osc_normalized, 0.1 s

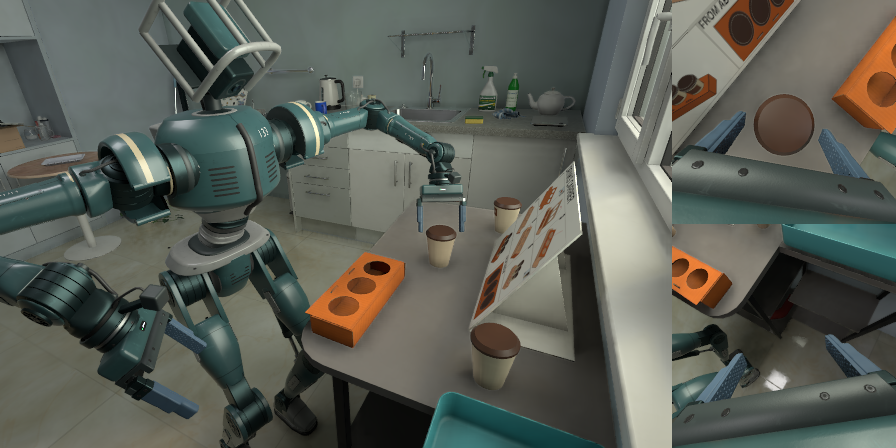R 397 -320 165, 32 47 -82, 83 -56 0, 110. L 403 417 109, 26 -33 -91, -77 -63 1, 102. Base. Camera 837 -448 589, -63 64 -44, 73 68 -5

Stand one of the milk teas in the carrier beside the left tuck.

[0.000, 0.000, 0.000, 0.000, 0.000, 0.000, -1.00, 0.016, -0.014, -0.053, 0.000, 0.000, 0.000, -0.78, 0.000, 0.000, 0.000]
